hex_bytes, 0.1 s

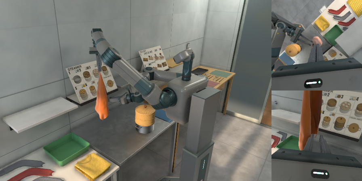R -193 738 1501, -87 28 40, 42 0 91, 26. L -258 491 1485, 5 98 -20, -96 0 -27, 2. Base. Camera 1126, 1 40 92, 100 -1 0

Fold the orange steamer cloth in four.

8117E584C800800800CB7800800800800800800FFA800800800
